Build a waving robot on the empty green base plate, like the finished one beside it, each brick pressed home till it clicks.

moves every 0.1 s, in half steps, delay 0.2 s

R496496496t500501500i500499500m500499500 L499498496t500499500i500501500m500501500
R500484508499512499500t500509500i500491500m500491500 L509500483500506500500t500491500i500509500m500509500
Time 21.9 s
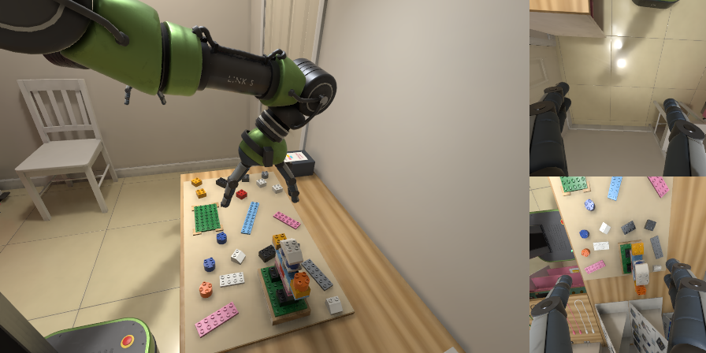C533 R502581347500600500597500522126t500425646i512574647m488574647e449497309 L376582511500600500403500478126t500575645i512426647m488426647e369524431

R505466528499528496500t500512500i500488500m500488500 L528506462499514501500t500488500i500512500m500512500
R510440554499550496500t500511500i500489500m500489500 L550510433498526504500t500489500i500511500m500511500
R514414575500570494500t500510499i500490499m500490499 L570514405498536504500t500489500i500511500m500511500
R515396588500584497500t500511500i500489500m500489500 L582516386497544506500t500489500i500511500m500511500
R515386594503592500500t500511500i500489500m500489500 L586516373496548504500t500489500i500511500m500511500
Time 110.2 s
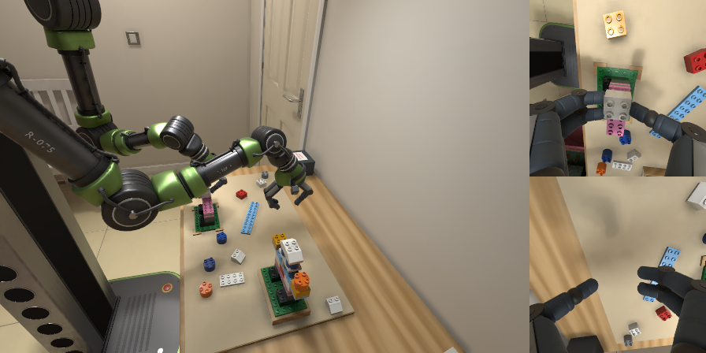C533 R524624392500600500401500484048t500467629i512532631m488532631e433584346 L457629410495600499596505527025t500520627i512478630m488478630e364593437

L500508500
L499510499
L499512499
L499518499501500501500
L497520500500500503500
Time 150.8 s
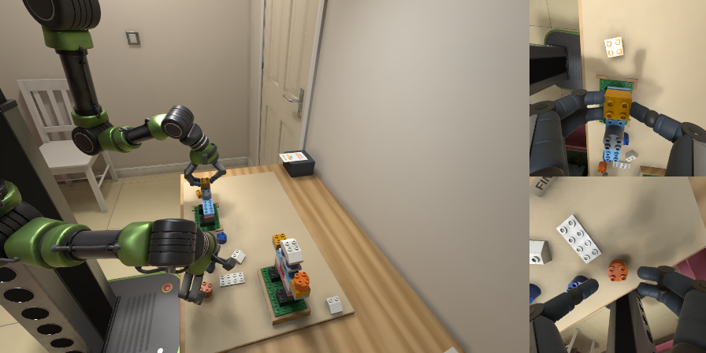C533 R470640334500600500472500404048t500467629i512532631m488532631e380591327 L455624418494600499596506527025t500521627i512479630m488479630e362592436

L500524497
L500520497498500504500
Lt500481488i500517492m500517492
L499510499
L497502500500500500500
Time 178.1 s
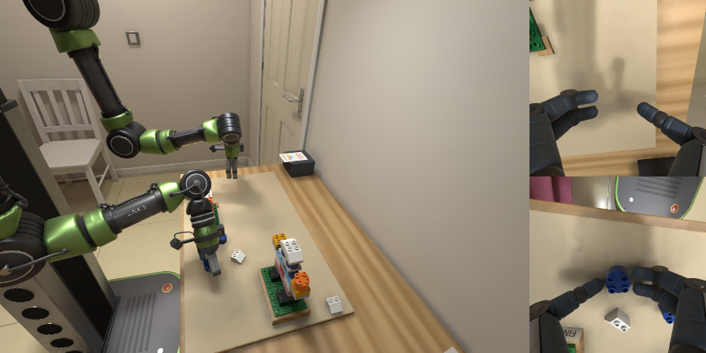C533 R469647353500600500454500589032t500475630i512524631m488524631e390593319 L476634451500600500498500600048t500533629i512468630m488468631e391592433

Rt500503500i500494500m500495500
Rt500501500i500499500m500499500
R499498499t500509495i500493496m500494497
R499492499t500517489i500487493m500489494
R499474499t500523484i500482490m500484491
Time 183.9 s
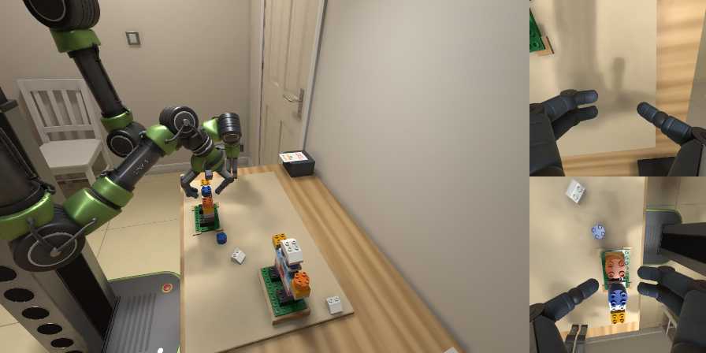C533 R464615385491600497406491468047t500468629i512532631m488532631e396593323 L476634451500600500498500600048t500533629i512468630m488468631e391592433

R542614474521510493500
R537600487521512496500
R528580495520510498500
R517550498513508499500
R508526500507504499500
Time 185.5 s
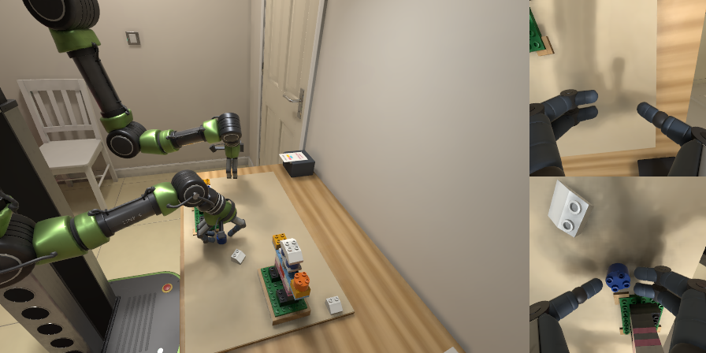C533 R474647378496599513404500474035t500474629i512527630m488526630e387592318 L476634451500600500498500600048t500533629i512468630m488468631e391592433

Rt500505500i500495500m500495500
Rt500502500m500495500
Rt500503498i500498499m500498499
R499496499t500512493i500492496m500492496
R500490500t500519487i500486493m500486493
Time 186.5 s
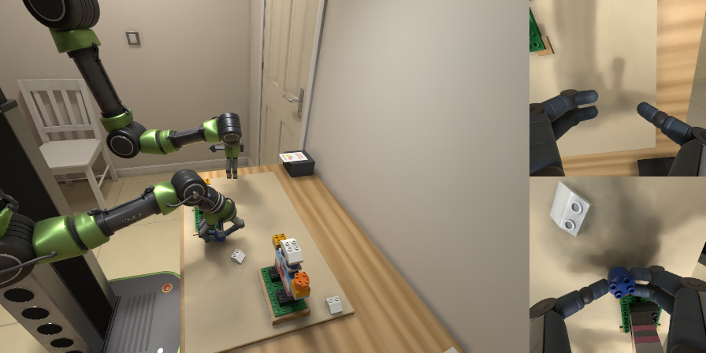C533 R474642377496599513404500474022t500483626i512522631m488521631e387592318 L476634451500600500498500600048t500533629i512468630m488468631e391592433

R507362510486510497500
R496366528489516500500
R482376550493520501500
R463400577497524506500
R447428598501528507500
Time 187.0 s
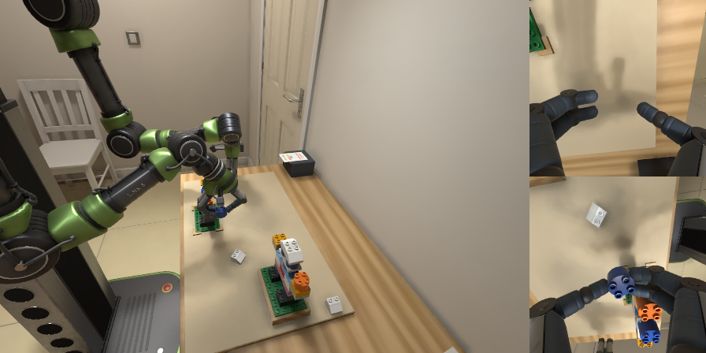C533 R475617380499600505402500480022t500483626i512522631m488521631e396593323 L476634451500600500498500600048t500533629i512468630m488468631e391592433

R434460610505530509500
R427486614510530510500t500516492i500481489m500482490
R428508607512528510500
R436526592514526509500
R453542558510518507500
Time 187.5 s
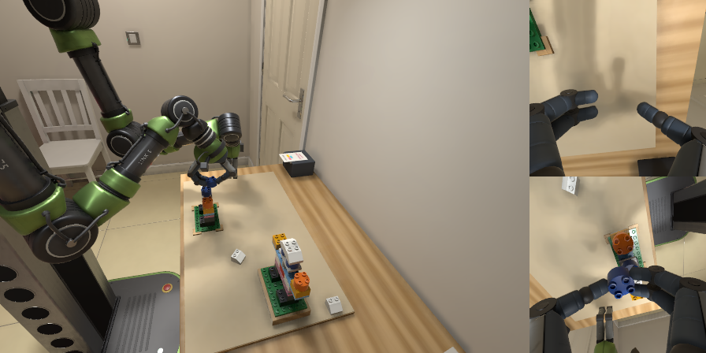C533 R464609401495599509400495499022t500482626i512522631m488521630e404593333 L476634451500600500498500600048t500533629i512468630m488468631e391592433

R475548526507512504500
R490538504
R497524497
hold
hold
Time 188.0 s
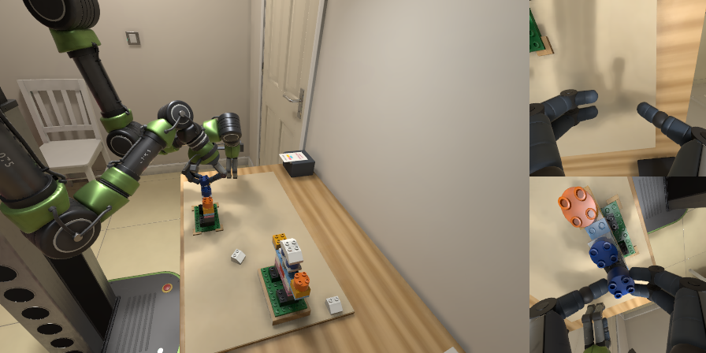C533 R458616408493599514401492507022t500482627i512522631m488521630e404593334 L476634451500600500498500600048t500533629i512468630m488468631e391592433

hold
Rt500516493i500481488m500482489
R499498499500498500500
R502500496498498507500
R504504493497496511500
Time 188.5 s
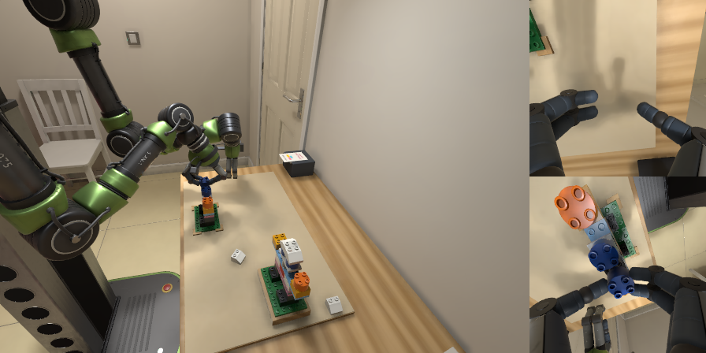C533 R458617408493599514401491507022t500482627i512522631m488520630e403593333 L476634451500600500498500600048t500533629i512468630m488468631e391592433

R504508493
R503510494
R500510497
R499510499499500501500
R497514497
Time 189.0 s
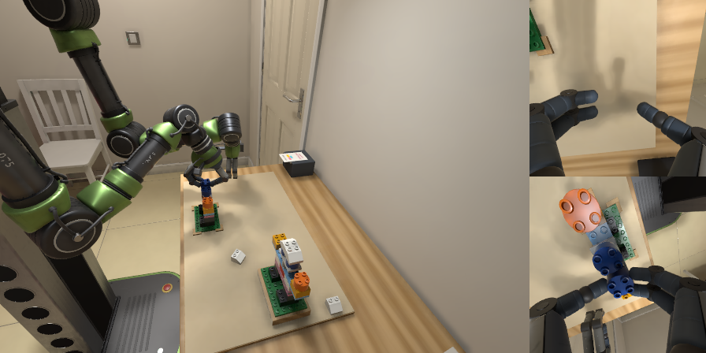C533 R459618407487598513401487506022t500482628i512522631m488520630e404593334 L476634451500600500498500600048t500533629i512468630m488468631e391592433

R497518497500500503500
R497524497
R497526497500500506500
R497524497
R497520497t500518489i500483492m500483492
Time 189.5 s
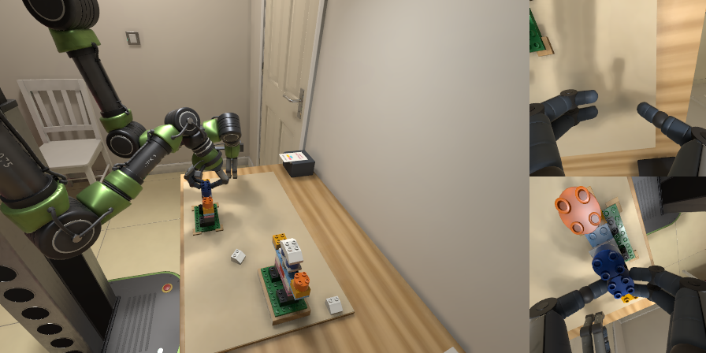C533 R459620407486598513401485506022t500482627i512522630m488521630e404593334 L476634451500600500498500600048t500533629i512468630m488468631e391592433

R497512497499500501500
R497504497499500499500
R496502498
R496502498
hold
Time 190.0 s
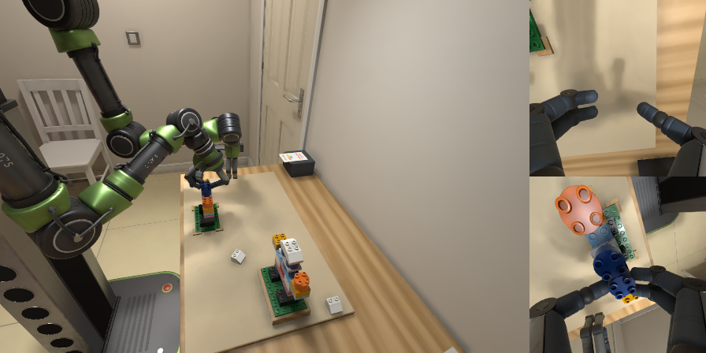C533 R459620407485598513401485506022t500483625i512523630m488521630e404593334 L476634451500600500498500600048t500533629i512468630m488468631e391592433

hold
R497500500t500513493i500486494m500486494
R499498499500500500500t500504498i500495498m500495498
R500496500t500499500i500501500m500501500
R499492499t500498500i500502500m500502500
R499472499t500497500i500503500m500503500
R503454497501506501500t500497500i500504500m500503500
R524448485508538506500t500488502i500509502m500509500
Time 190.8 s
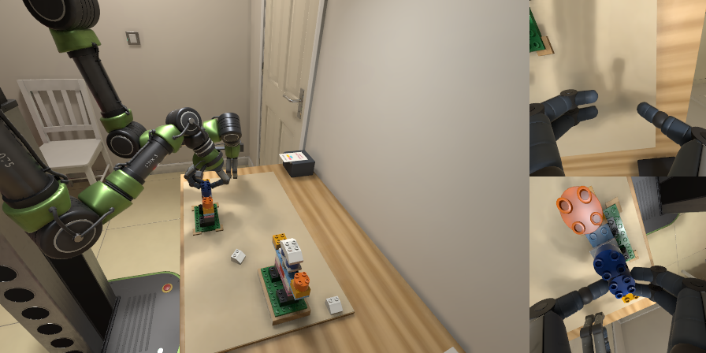C533 R459620407485598513401485506025t500481626i512524631m488523631e404593334 L476634451500600500498500600048t500533629i512468630m488468631e391592433

R549458467514578512500t500488503i500506500
R569480454522608515500m500505500
R579498447526624516500
R583516445528628515500t500498501
R583526445529630513500
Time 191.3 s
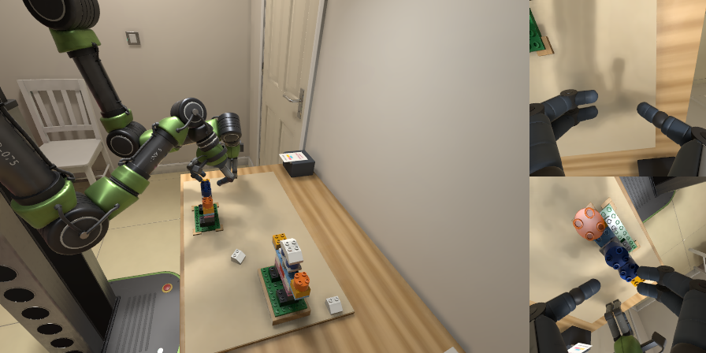C533 R465612404486596523408479534046t500469629i512532631m488532631e407592336 L476634451500600500498500600048t500533629i512468630m488468631e391592433

R583532445531632512500
R582536444532632511500
R582538444532632511500
R582538444532632511500 L500500494500498500500
R582538444532632511500 L510502476493486493500
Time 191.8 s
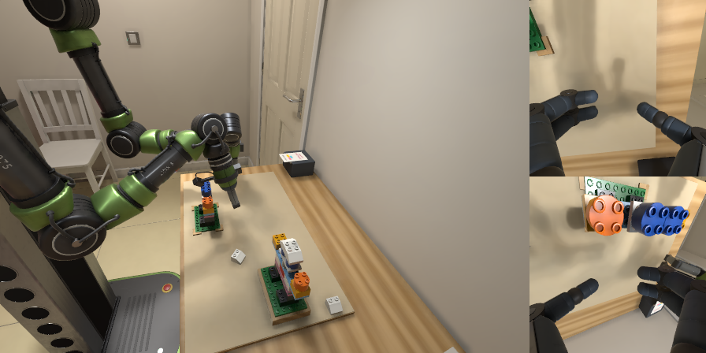C533 R482617394509588546467459585048t500467629i512532631m488532631e408592333 L476634451500600500498500600048t500533629i512468630m488468631e391592433

R581538443531632512500 L522504451486468486500
R581536443529632513500 L536508419477448475500
R579534441526632516500 L546508395471430470500
R579530441526634519500 L552510378467420465500
R576526441525634520500 L553508370464414465500
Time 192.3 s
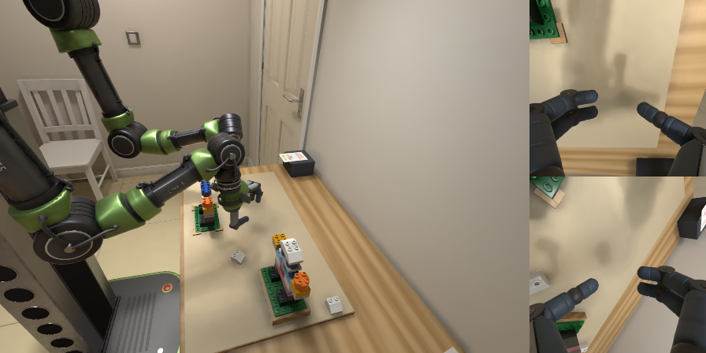C533 R500625382545580539550441563048t500467630i512532631m488532631e411592332 L480635443509599493481509598048t500533629i512468630m488468631e393591432

R575524440524634522500 L551504365460408467500
R574522438521632522500 L547502364457402469500
R574520438521632522500 L540498362454396478500
R572518437521632522500 L532498359454390486500
R569516437522634520500 L520498362455384502500
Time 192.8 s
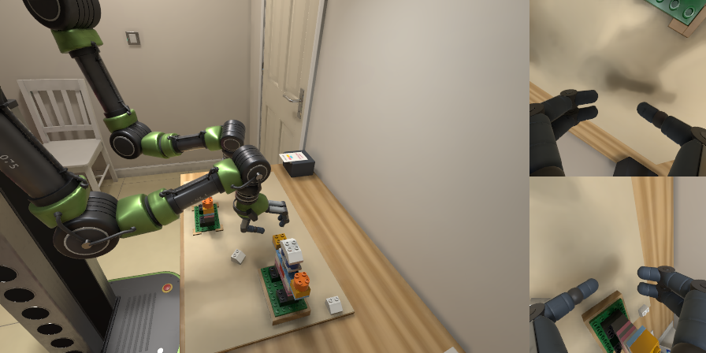C533 R514630372555583509583445498048t500467630i512532631m488532631e420590334 L490636420536592484440536571048t500533629i512468630m488468631e396591430

R567514434522634520500 L510500363459382515500
R564512434522634518500 L498504367464382529500
R561510434522630515500 L489506370467382537500
R552508442522618512500 L482510371472384543500
R542506451520598509500 L478510375473384547500
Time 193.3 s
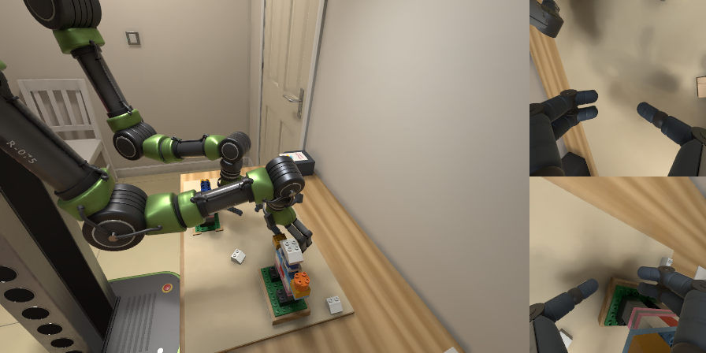C533 R528633358537591479553461425048t500467630i512532631m488532631e434586335 L495636394547588493412547500048t500533629i512468630m488468631e403589424

R525504468513566505500 L475510378478384549500
R513500482 L473510385479386550500
L474508403485402545500
L479506426488424536500
L486504453492452524500
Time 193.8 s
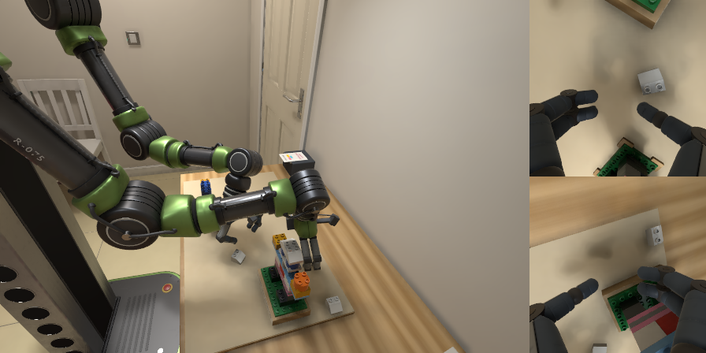C533 R536635349515595473502472404048t500467630i512532631m488532631e442582333 L491639370519598504431516429048t500533629i512468630m488468631e413583416

R499498501500500500500
hold
hold
hold
hold
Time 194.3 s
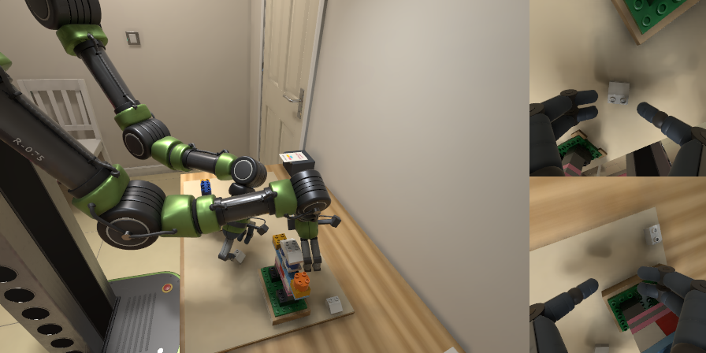C533 R536635349515595473500473404048t500467630i512532631m488532631e442582333 L488640360501600503458503409048t500533629i512468630m488468631e417581412

hold
hold
hold
R497496503
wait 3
R506500489507522502500 L497524500t500496500i500504500m500504500
R516502476514546503500 L496548501t500495500i500505500m500505500
R529506458523578503500 L496556501m500505500
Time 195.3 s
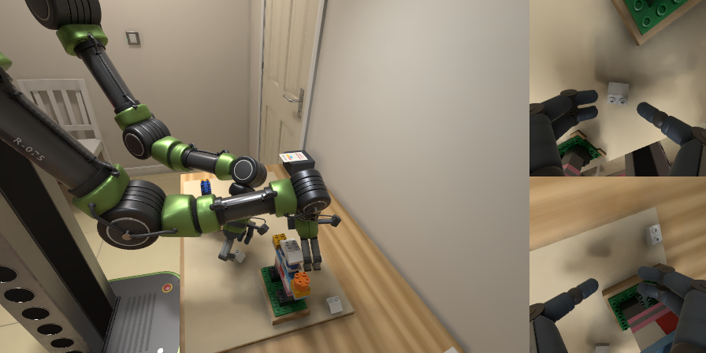C533 R536635349515595473500473404048t500467630i512532631m488532631e442582333 L488640360501600503458503409048t500533629i512468630m488468631e417581412

R538508447530600505500 L499544501t500495500i500505500m500505500
R544510436534614506500 L499526501t500495500i500505500m500505500
R544512430535620508500 Lt500495500i500505500m500505500
R543512426537622507500 Lt500495500i500505500m500505500
R539514425535620505500 Lt500495500i500505500m500505500
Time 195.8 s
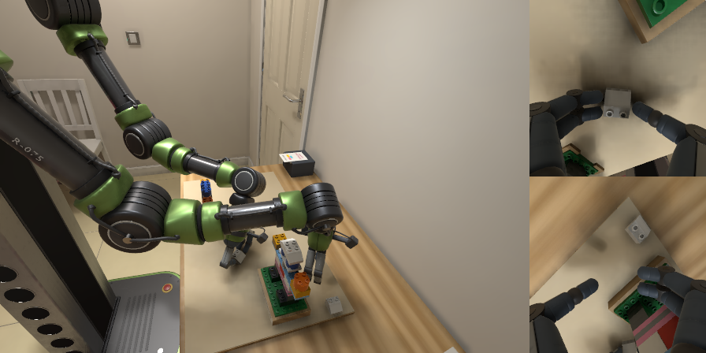C533 R542637341499599485448487415048t500467630i512532631m488532631e447580328 L488648360501600503458503409033t500525629i512475630m488475631e417580412

R534512434531602504500 Lt500497498i500502499m500503499
R525510448524580502500 Lt500488493i500508496m500509496
R515506469516550502500 L497496500t500481487i500514492m500515492
L499490501t500480486i500516492m500516491
L499472501t500481488i500517492m500517492
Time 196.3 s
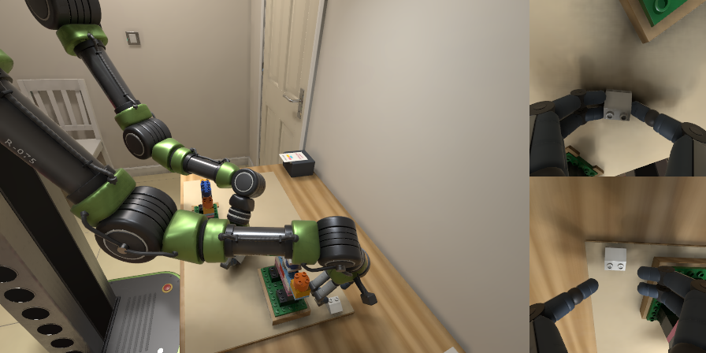C533 R549639329493599509407497463048t500467630i512532631m488532631e450578322 L488649360501600503458503409027t500522629i512478630m488478631e417580412

L497456503500506497500
R497498500 L497448506499536487500t500482490
L497452511501572475500
L498466516501600466500
L498478518501616460500
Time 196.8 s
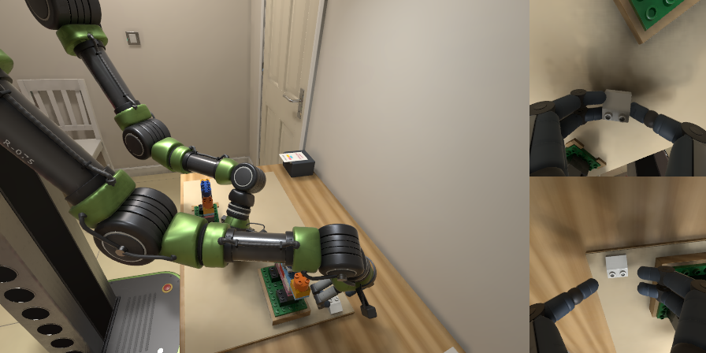C533 R550640327494599513403497474048t500467630i512532631m488532631e450578321 L488643361504600502450504413025t500520627i512478630m488478630e416581413

L500486520502620459500
L501490521502622459500
L501492521504622458500
L501490524504624458500
L501486527507624458500
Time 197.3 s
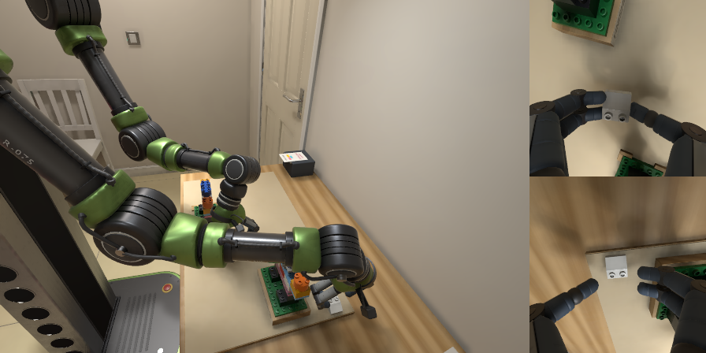C533 R550640327494599513404497474048t500467630i512532631m488532631e450578321 L489639364529595490408525471025t500520627i512478630m488478630e411584414

L499480531511624459500
L495472538515624464500
L489464544521624467500t500482491m500518491
L483456549523624469500
L477448555526626472500
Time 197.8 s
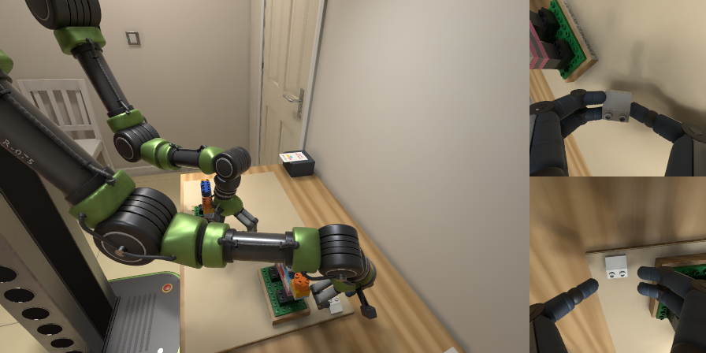C533 R550640327494599513404497474048t500467630i512532631m488532631e450578321 L490636368537587468421547539025t500520627i512478630m488478630e406586417

L470442559529626475500
L466436563532626478500
L459432567534624481500
L452430571537624481500
L440432576539624483500
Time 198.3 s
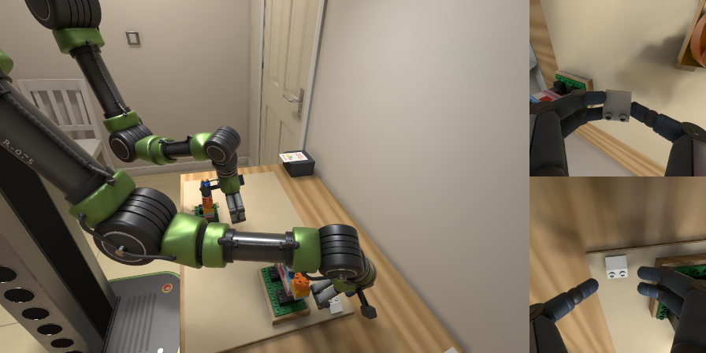C533 R550640327494599513404497474048t500467630i512532631m488532631e450578321 L486626378521588457487546588025t500520627i512478630m488478630e400589421

L432436579540624484500
L417444581544624488500
L407454583544622491500
L402468580543614495500
L406482573538600499500
